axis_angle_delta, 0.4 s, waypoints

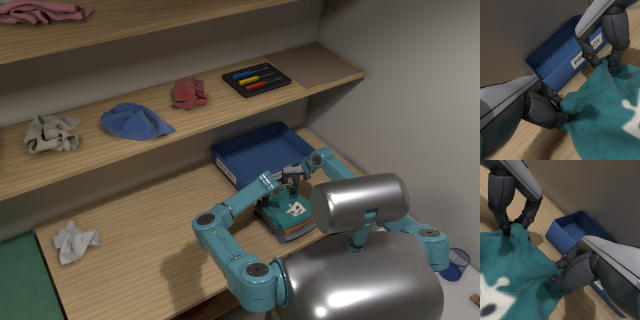R 638 -82 100, -13 10 -99, 84 55 -6, 5, tips 16 32 125, 22 50 126, 9 53 126. L 591 39 99, -6 -15 -99, -99 -11 7, 2, tips 18 -36 125, 22 -55 126, 3 -50 126. Base. Camera -502 474 1311, 73 -22 -65, -26 -97 4

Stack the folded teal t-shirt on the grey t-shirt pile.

right position: 0.1 0.0 -1.1; rotation: -0.63 0.10 0.77 0.1; gripper: 0.0; thumb: 0.4 4.0 -1.8; index: -0.3 -2.5 -1.3; middle: -0.3 -1.4 -0.8
left position: 0.1 0.0 -1.1; gripper: 0.0; thumb: -0.1 -2.0 -0.7; index: -0.2 1.3 -0.5; middle: 0.2 0.7 -0.4
